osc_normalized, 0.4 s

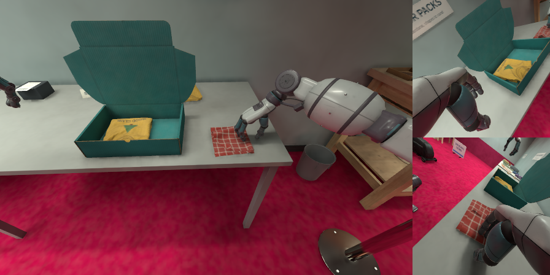R 756 -248 23, 0 -5 -100, 5 100 -5, 39, tips 21 28 153, 30 88 154, 6 88 154. L 709 574 238, 1 1 -100, -90 43 -1, 59, tips 21 -18 153, 30 -98 155, 6 -98 155. Base. Head -5 42. Camera 247 -7 492, 74 -7 -67, -9 -100 0

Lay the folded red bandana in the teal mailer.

[0.003, -0.077, 0.000, 0.000, 0.000, 0.000, 0.32, 0.000, 0.000, 0.000, 0.000, 0.000, 0.000, 0.000, 0.000, 0.000, 0.000, 0.000, 0.000, 0.000, 0.000, 0.000, 0.00, 0.000, 0.000, 0.000, 0.000, 0.000, 0.000, 0.000, 0.000, 0.000, 0.000, 0.000, 0.000, 0.000, 0.000]
